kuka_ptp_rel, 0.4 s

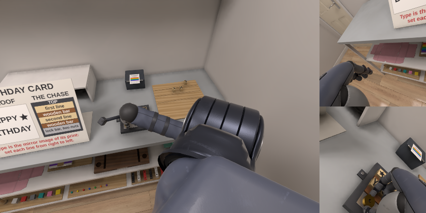R joints -5 30 -3 117 2 -84 53, 447 -367 35, 0 1 -100, 78 -63 -1, 10, tips 15 30 124, 15 65 125, 6 45 64, -10 42 57, -22 41 52. L joints 57 46 -70 95 38 -62 54, 610 228 99, 0 0 -100, -100 0 0, 96, tips 15 12 123, 21 -106 124, 4 -106 125, -13 -107 122, -28 -104 102. Torso joints 795. Base. Head -60 48. Camera 89 -68 655, 33 -58 -75, -87 -50 0

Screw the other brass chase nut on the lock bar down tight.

R: PTP_REL {A1 5.46, A2 -8.17, A3 -0.76, A4 -3.57, A5 -12.64, A6 -12.42, A7 12.24}
R: GRIP(0.0)
L: PTP_REL {A1 0.00, A2 0.06, A3 0.00, A4 0.27, A5 -0.11, A6 -0.16, A7 0.16}
